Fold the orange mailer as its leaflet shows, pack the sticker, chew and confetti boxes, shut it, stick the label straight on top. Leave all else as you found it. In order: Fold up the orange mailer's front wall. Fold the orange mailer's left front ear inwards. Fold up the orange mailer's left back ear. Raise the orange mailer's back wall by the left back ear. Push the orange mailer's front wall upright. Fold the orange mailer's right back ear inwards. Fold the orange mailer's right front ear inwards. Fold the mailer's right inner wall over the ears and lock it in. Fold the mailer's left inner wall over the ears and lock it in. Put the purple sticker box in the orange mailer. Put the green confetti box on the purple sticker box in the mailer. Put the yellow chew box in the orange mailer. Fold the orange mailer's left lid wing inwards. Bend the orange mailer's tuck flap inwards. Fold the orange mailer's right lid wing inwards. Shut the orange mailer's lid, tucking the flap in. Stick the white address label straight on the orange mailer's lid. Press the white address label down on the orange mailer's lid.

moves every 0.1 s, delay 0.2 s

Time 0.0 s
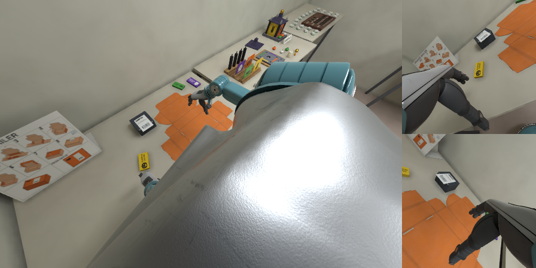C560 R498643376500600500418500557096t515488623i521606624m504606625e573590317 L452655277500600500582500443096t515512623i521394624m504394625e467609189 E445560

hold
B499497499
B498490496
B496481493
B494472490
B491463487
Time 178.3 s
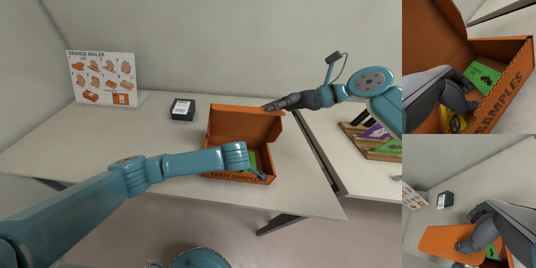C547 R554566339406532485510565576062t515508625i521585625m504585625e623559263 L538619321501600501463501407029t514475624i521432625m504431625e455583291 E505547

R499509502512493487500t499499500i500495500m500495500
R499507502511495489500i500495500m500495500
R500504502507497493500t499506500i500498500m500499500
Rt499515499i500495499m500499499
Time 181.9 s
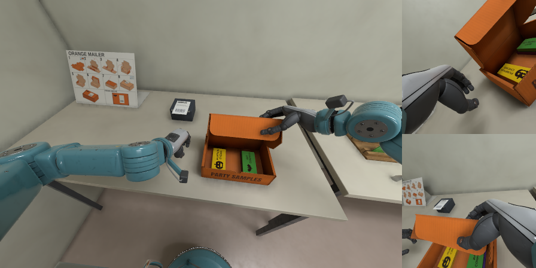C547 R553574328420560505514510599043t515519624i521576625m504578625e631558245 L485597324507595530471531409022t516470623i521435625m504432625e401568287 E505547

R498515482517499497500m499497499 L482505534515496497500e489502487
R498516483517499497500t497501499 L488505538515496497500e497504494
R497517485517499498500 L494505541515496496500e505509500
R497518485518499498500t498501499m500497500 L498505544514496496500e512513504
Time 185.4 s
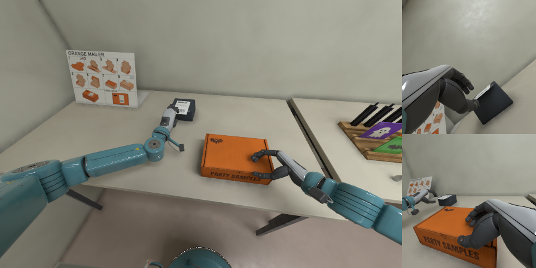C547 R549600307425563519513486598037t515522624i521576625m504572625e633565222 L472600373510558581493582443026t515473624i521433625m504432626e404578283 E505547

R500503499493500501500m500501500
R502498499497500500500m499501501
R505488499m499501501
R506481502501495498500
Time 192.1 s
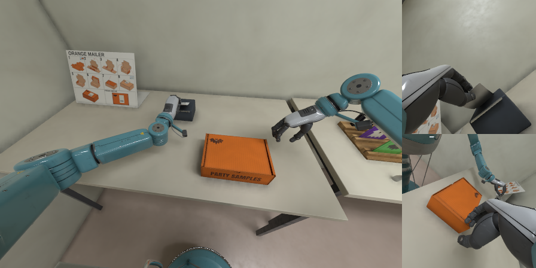C547 R580592331500600500401500514034t515522624i521571626m504572625e621558265 L475591385510557581493582443000t515455623i520445625m503446625e410575289 E505547

L500473500
L500491500
hold
hold
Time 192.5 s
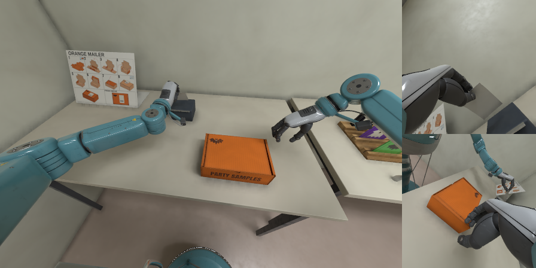C547 R580592331500600500401500514034t515522624i521571626m504572625e621558265 L475577385510557581493582443000t515455623i520445625m503446625e407567291 E505547

Lt502481491i500516492 B499499501
L500500500 B491497508
B477492520
B463487531
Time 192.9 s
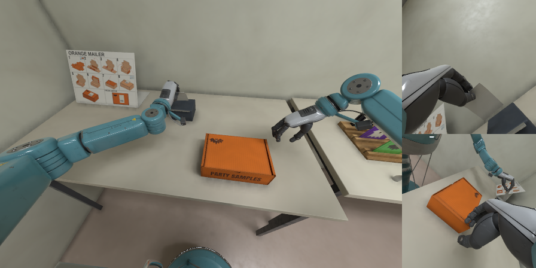C547 R581592331500600500401500514034t515522624i521571626m504572625e621558264 L475577385510557581493582443000t515455623i520446624m503446625e407567292 E505547

B455484538
R500500499 B455483539
B462486534
B474491523
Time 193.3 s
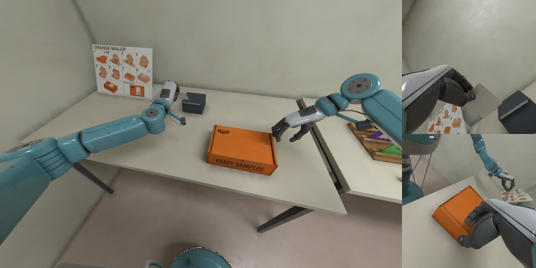C547 R580592331500600500401500514034t515522624i521571626m504572625e621558266 L475577385510557581493582443000t515455623i521446624m503446625e408567296 E505547

B489496509
Lt502482492i499515493
hold
L500500501
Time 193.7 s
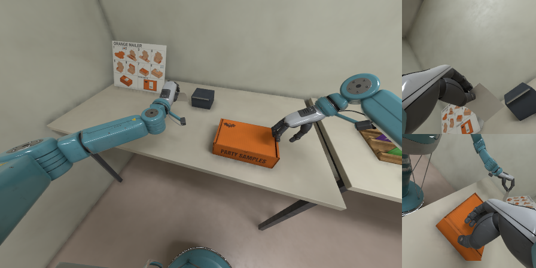C547 R580592332500600500401500514034t515522624i521571626m504572625e621558265 L475577385510557581493582443000t515455623i520446624m503446625e407567292 E505547

hold
hold
hold
hold
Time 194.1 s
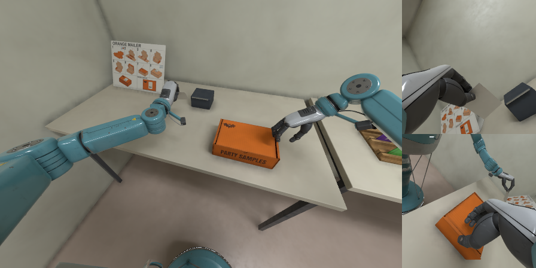C547 R580592331500600500401500514034t515522624i521571626m504572625e621558265 L475577385510557581493582443000t514455623i519446624m503446625e407567292 E505547

hold
R517500515500505500500 L519500489500501500500
R534500529500509500500 L539501478500502500500t502482492i501516492m501509495
R538500532500510500500 L548501474500503500500e524509508
R532499527500508500500 L547501474500503500500e526507508
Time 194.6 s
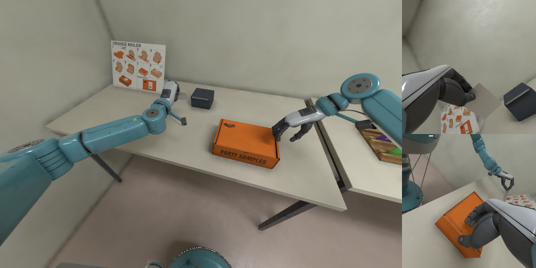C547 R583592334500600500401500516034t515522624i521571626m504572625e621557266 L478577384511557581493582443000t514455623i519446624m503446625e408568292 E505547

R518499516500505500500 L546500474500503500500e529507507
R507500506 L547500474e532508506
L547500474500503500500e534509505
L547501474500503500500e535508504
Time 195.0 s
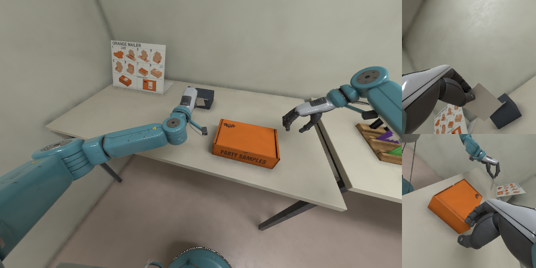C547 R596592345499600499404499528034t515522624i521571626m504572625e616554272 L498578373514557581490582444000t513455623i516446624m503446625e419572295 E505547

L546501474500503500500t502482492i503517492e536507502
L546500474500503500500e538506501
L546501474500503500500e539505499
L547501474500503500500e541504497
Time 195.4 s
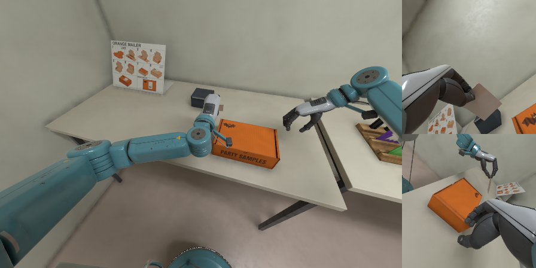C547 R596592345500600499404500528034t515522624i521571626m504572625e616554273 L519578361517557580488582444000t514456623i517446624m503446625e435575297 E505547

L547500474e542502494
L546500474500503500500e541495496
L546500474500503500500e540489497
L543500476500503500500e539492493
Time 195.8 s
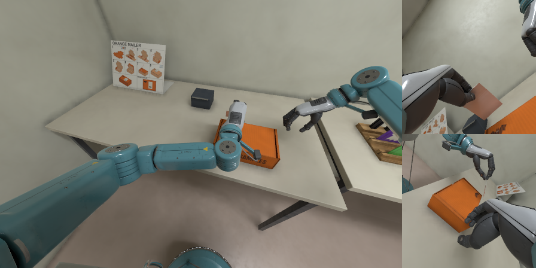C547 R596592345500600500404500528034t515522624i521571626m504572625e616554273 L539578350520557580486582445000t514456623i518446624m503446625e452577295 E505547

L527500484e524497493
L509500494
R499500500 Lt501483492
hold
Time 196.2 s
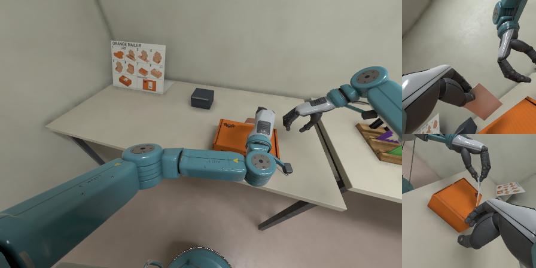C547 R596592345500600500404500528034t515522624i521571626m504572625e615554273 L556578341523557579484582445000t514456623i518446624m503446625e467574293 E505547

hold
hold
R500499499
hold
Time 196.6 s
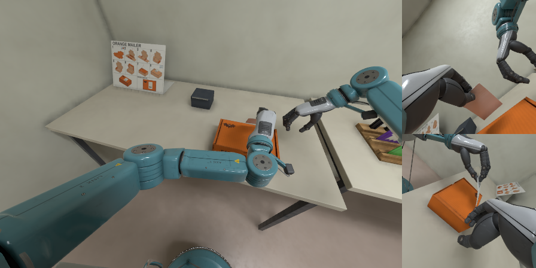C547 R596592345500600500404500528034t515522624i521571626m504572625e616554273 L556578340523557579484582445000t514456623i518446624m503446625e467574293 E505547

R500499499
hold
hold
hold
L501509499500502502500
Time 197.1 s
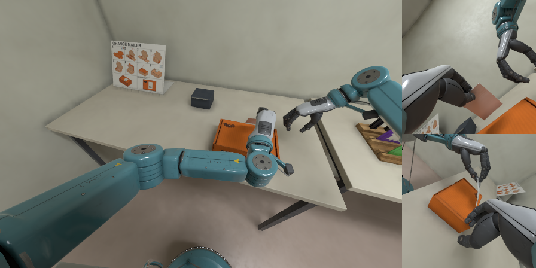C547 R596592345500600500404500528034t515522624i521571626m504572625e616554272 L556578340523557579484582445000t514456623i518446624m503446625e467574293 E505547

L501517497501504504500
L500519496501504504500
L499517494
L498517490
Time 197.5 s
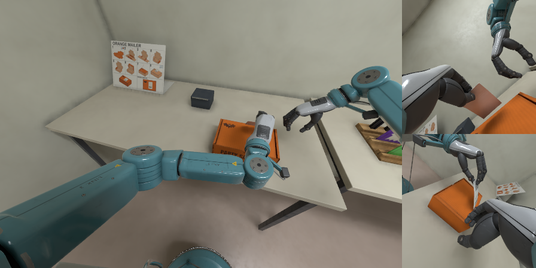C547 R596592345500600500404500528034t515522624i521571626m504572625e616554272 L556583340524557578479582447000t514456623i518446624m503446625e466575293 E505547

L496519486t500483493
L496521487
L496522489e496518488
L497523491
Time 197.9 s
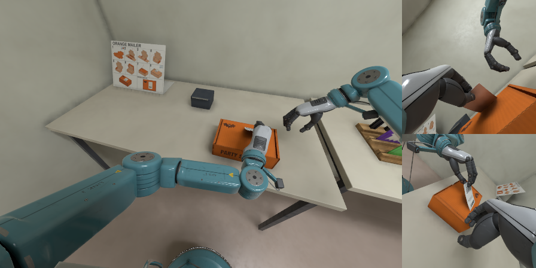C547 R596592345500600500404500528034t515522624i521571626m504572625e616554272 L555589336524557578478582447000t514456623i518446624m503446625e464579291 E505547

L498522493e498516487
L499514496
L500505498
hold
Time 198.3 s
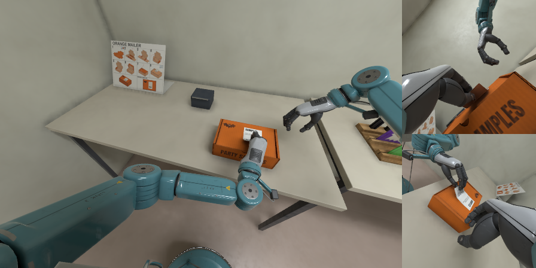C547 R596592345500600500404500528034t515522624i521571626m504572625e616554272 L554599332524557578478582447000t513456623i518446624m503446625e463586285 E505547

hold
R478501505 L500499501
R455502509 L499499502
R445503511500501500500 L498500503
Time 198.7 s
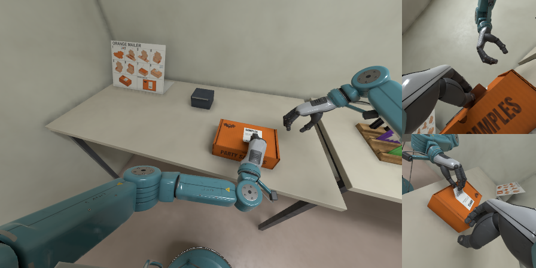C547 R595592345500600500404500528034t515522624i521571626m504571625e616554272 L554600331524557578478582447000t513456623i518446624m503446625e463587285 E505547

R447503511 L498500503
R448503511 L499500503
R450504510e481502515
R462507508
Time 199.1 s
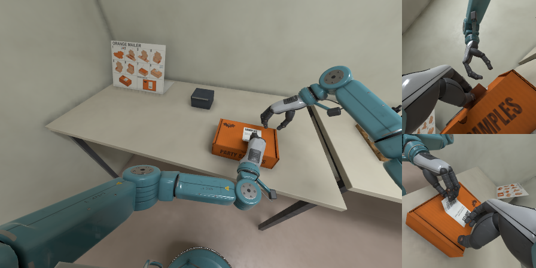C547 R572593349500600499404500529034t515522624i521571626m504571625e610557277 L553600332524557578478582447000t513456623i518446624m503446625e463587285 E505547

R477511504t500499500i500501500
R490516502
R497519501t500498500i500502500m500502501 Lt500487495i502514494m501506497
R500516500 Lt500496499i501504499m500502499
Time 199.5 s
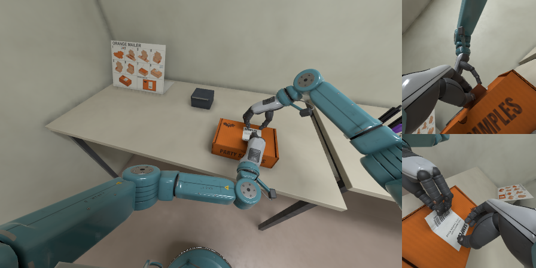C547 R558597352500600499404500529034t515522624i521571626m504571625e603559282 L553600333524557578478582447000t513456623i518446624m503446625e463587285 E505547

R501511500m500501500 Lt500501500i499499500m500499500
R501508500m500501500 L500499500
Rm500502500 L500499500t500501500i499498500m500498500
Lt500502500i499497500m500497500
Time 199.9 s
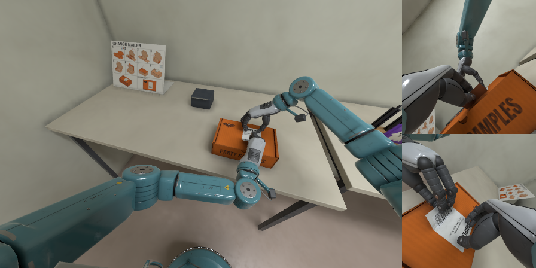C547 R558601353499600500404499529037t515521624i521573626m504572625e602561282 L553600333524557578478582447000t514458624i519445624m503446625e463587286 E505547

Lt500507500i500494500m500493500
Ri500502500m499502501 Lt501513500i501490501m500491500
Lt501514500i502493501
Lt501512500i502497501m501496501
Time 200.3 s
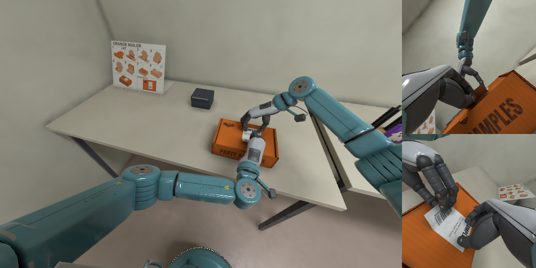C547 R558601353500600500404500529037t515520624i521572626m504573625e602561282 L553600333524557578478582447007t514463624i518441624m503441625e463587285 E505547

Lt501511500i502499500
L501501499
L501501498t500510501
Rt499500500 L498500493
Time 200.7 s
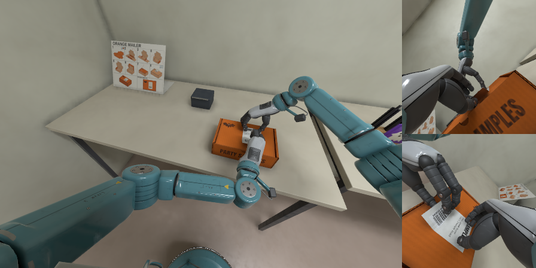C547 R558601353500600500404500529038t515520624i521573625m504573625e602561282 L553599333524557579478582447020t515470623i520435625m504435626e463587286 E505547

Rm500502501 L494501485t500509502
L491497479
L489490479
R503504500t496500501 L484482487t499512501i500496501m500495500
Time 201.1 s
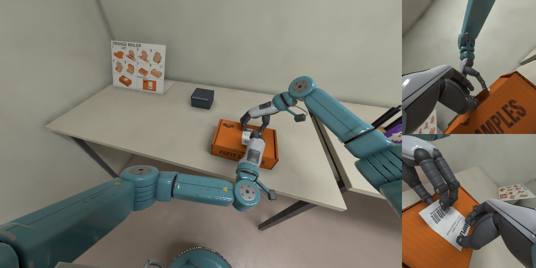C547 R557601352499600500404500529038t518520624i521574625m504573625e602561282 L552599330524557579478582447023t516472624i521435625m504435626e462588285 E505547

R503497499 L474476498i500496500e476494512
R500493493i499499500 L465474509t499507499i500494500m500494499e466490516
R494493482t499499500i500499500m500499500 L459474518500500500500t498507499i500492500m500493500e460488515
R494497479t501500500 L460476519t498504499i500494500e460487512
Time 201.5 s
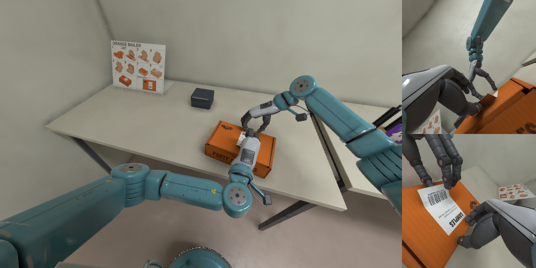C547 R558600352500600500404500529039t515521625i521575625m504575626e602561281 L545592326524557578478582447037t517484625i521432626m504431626e454588287 E505547

R497502488t501500499 L465479517t498505499i500492500m500492500e465487509
R499507496 L468482516i500494500m500494500e468488507
R500508500500500500500 L469483516t498506499i500492500m500492500e469487505
R500507500 L477486511t499504500
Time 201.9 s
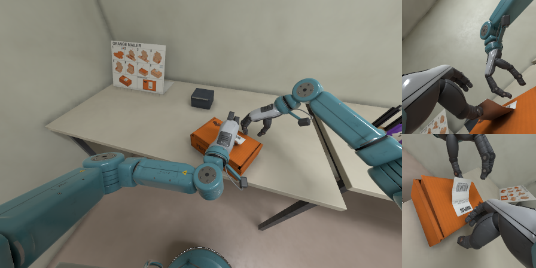C547 R556599345500600500404500529038t515521625i521574625m504574626e607562277 L527581334525557578478582447054t516492624i521422625m504422625e438583292 E505547

R500507500 L489493505
R500507500 L497499502t500500501
Lt500498501
R501502499
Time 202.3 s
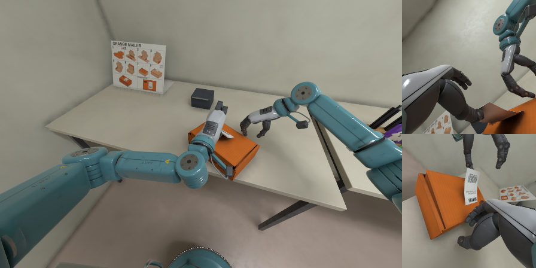C547 R556601346499600501404499529038t515520624i521572625m504574626e607564277 L519576338525557578478582447065t514496624i521416625m504416626e428579294 E505547

R501495499 Lt501497500
R498491492 Lt501497500
R494491481 Lt501497500
R494498479 Lt501497500
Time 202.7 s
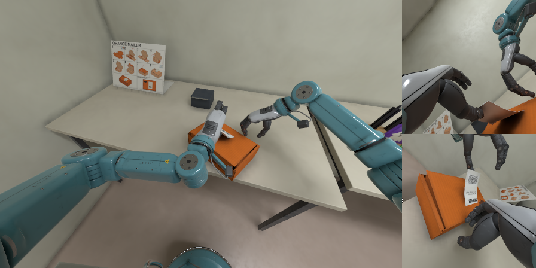C547 R556600345499600500404499529038t515520624i521573625m504574626e607563277 L519576338524557578478582447062t514493624i521416625m504416626e428578294 E505547

R497506489
R499510497
R500511500
R501510500
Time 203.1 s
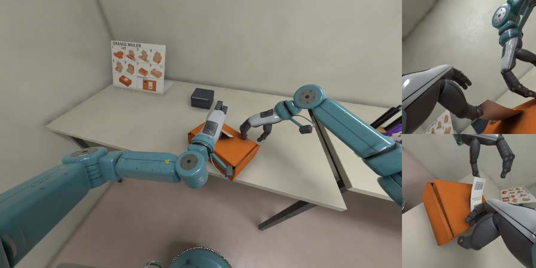C547 R554600339500600500404500529038t515520624i521573625m504574626e611564273 L519576338525557578478582447059t515490624i521416625m504416626e428579294 E505547

R501508500
R501504500
R501497499
R499493493i500502500
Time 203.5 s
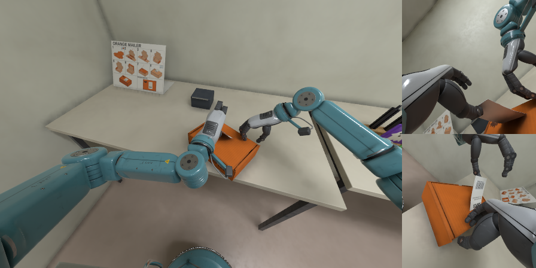C547 R554601339499600501404498529037t515520624i521572625m504573625e611565273 L519576338525557578478582447059t515490624i521416625m504416626e428579294 E505547

R495492483i500501500e510495493
R495497482 Lt500501500
R497504490i500499500
R499509498
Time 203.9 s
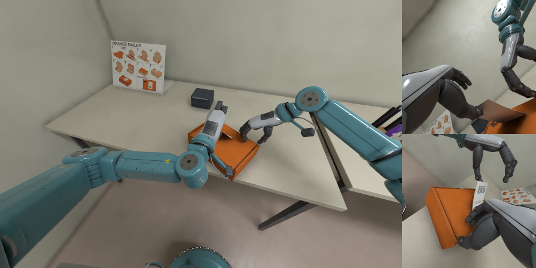C547 R553598334500600500404500529038t515521624i521574625m504574626e613564271 L519576338525557578478582447059t515490624i521416625m504416626e428578294 E505547

R500511500
R500508500
R500508500
R501501500
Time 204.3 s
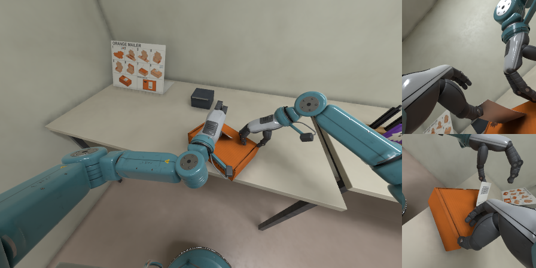C547 R552601333500600501404500529038t514520624i521573625m504573625e614565270 L519576338525557578478582447060t515491624i521416625m504416626e428579294 E505547

R503489499t501500501
R514477496t501494501i500506500m501506500
R530472491
R541474487t500496500m500504500
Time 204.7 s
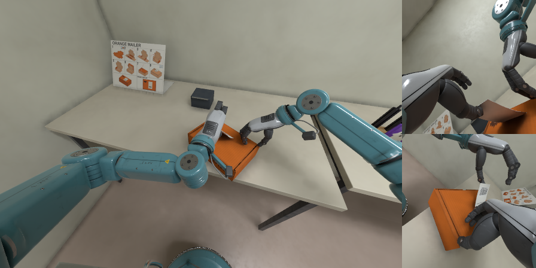C547 R553597332500600500404500529039t515520624i521573625m504574626e614564270 L519576338524557578478582447060t515491624i521416625m504416626e428578293 E505547

R546477486t500493500i500507500m500506500
R548479486t500496500i500504500m500503500
R548479485t500492500i500508500m500508500
R537484488t500493500i500507500m500507500
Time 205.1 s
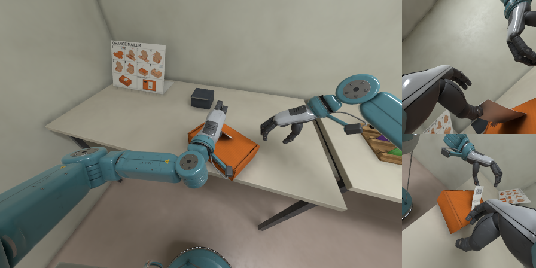C547 R571587327500600500404500529054t515512625i521581625m504581626e623558262 L519576338525557578478582447060t515491624i521416625m504416626e428578294 E505547

R517492495
hold
hold
R500501500
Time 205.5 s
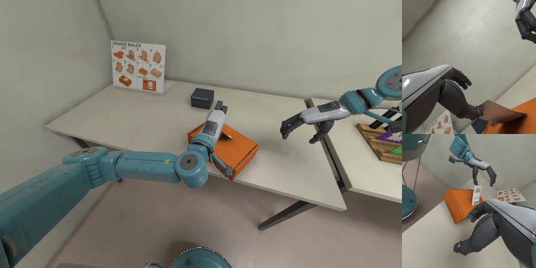C547 R583581323500600500404499529068t515505625i521589625m504589626e628554255 L519576338525557578478582447060t515491624i521416625m504416626e428578294 E505547

hold
hold
R500501500
hold
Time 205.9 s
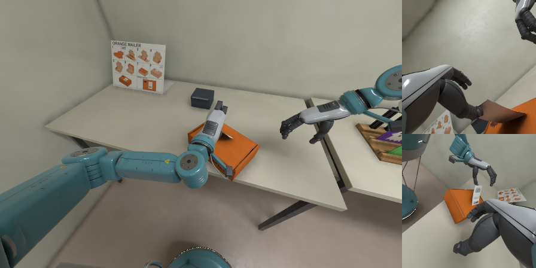C547 R583581323500600500404500529069t515505625i521589625m504589626e628554255 L519576338524557578478582447060t515491624i521416625m504416626e428579294 E505547

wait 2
R486507497500510500500t500503500i500495500m500495500 L500501499500503500500t500498500i500501500m500501500
R473514494500520500500t500505500i500492500m500492500e506500487 L499502499500506500500t500494500i500504500m500502500
R468516493500523500500t500509500i500489500m500489500 L498502498500507499500t500490500i500506500m500504500
R469515493500522500500t500509500i500494500m500494500 L499502498499506499500
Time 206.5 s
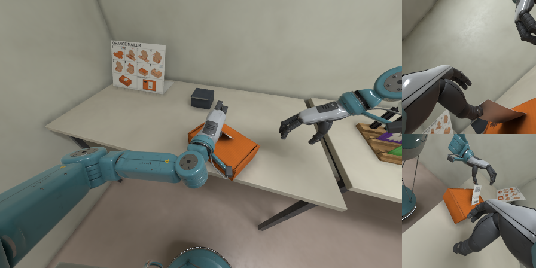C547 R581583323500600500406500534068t515505625i521588625m504588626e628554254 L519576338526557578477582447059t515490624i521416625m504416626e427578294 E505547

R470516493500521500500t500509500i500495500m500495500 L499503499499506500500t500492499i500505499m500503499
R472514494500520501500t500509500i500495500m500494500 L499503499500507500500t500498500i500501500m500500499
R482508496500513501500t500503500i500495500 L498504499500508499500t500497500i500502500m500501500
R493503498t500504500i500495500m500495500 L499503498499509499500t500501500i500499500m500499500
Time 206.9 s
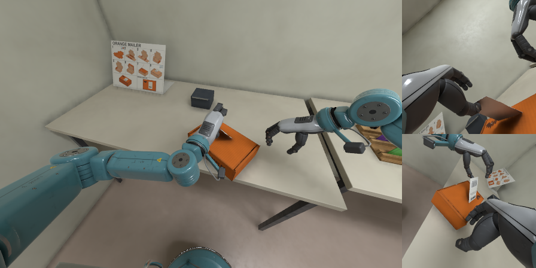C547 R568590320501600500422501563048t515515625i521578625m504578626e630556251 L519577337534558575473582449045t515481624i521422625m504420625e422577293 E505547

Rt500503499i500498499m500499499 L499503498499509499500t500498499i500501500m500501500
Rt500508498i500496499m500497499 L498503498500508499500t500501500i500499500m500499500e485492498
Rt500502499i500499500m500499500 L497503499500508499500t500498500i500501500m500501500
Rt500504499i500497500m500498500 L498503499499509499500t500502500i500499500m500499500
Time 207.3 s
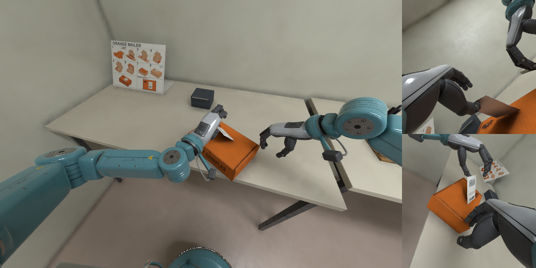C547 R563592319500600500430500572036t515521625i521572625m504572625e629557251 L518579336543558569467582453043t515479624i521423625m504420625e416576292 E505547

Rt500507499i500494500m500497500 L498504499499509499500t500498500i500501500m500501500
Rt500498501i500501500m500501500 L498504499500508500500t500502500i500499500m500499500
L498503499500507500500t500498500i500501500m500501500
L498503499499506500500t500502500i500499500m500499500
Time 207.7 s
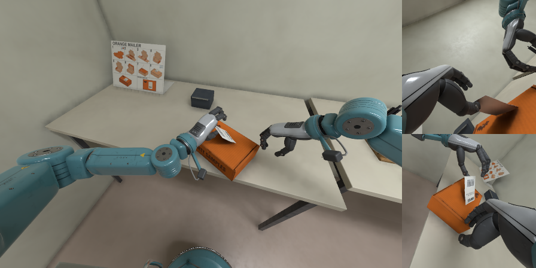C547 R563592319500600500430500571027t515527623i521568625m505570625e629557251 L518580335552557563463582456042t515479624i521423625m504420625e410573290 E505547

L498503499499504499500t500498500i500501500m500501500
L498503499500502499500t500502500i500499500m500499500
Rt500499500 L499503499500501500500t500498500i500501500m500501500
Li500502500
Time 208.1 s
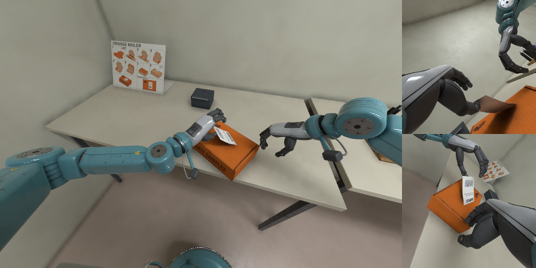C547 R563592319500600500430500571033t515523624i521571625m504571625e629557251 L517582335557558558459582459042t515479624i521423625m504420625e407572289 E505547

L500501499t501490498i500509499m500508499
L500500499i500509499m500508499
L500496500t500492498i500508499m500507499
L502492500t500494499i500505499m500505500
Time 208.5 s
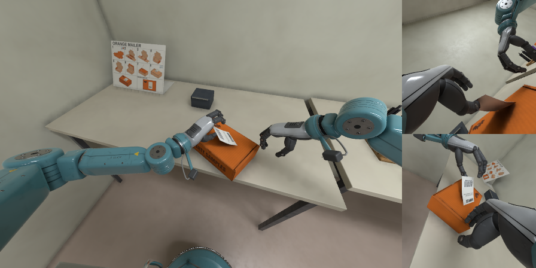C547 R563592319500600500430500571034t515522624i521571625m504572625e629557251 L517582334558558557459582460036t516476623i521426625m504422625e406572288 E505547

L509491501i500504500m500504500
L516493501t500496500i500503500m500504500
L520495502t500497500i500503500m500504500e519498512
L521496502t500496500i500504500m500504500e519497512
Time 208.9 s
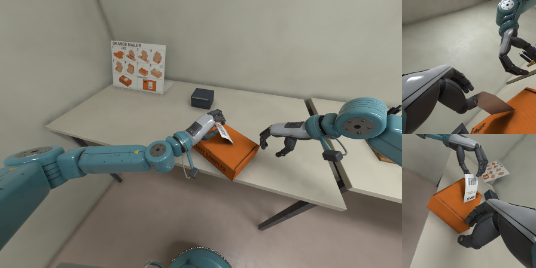C547 R563592319500600500430500571034t515522624i521571625m504572625e629557251 L519580334559557557459582460019t516467622i521435624m504431624e407571290 E505547

L513498501t500496500m500504500
Lt500496499i500504499
L500499500t500496499i500504499m500504500
hold
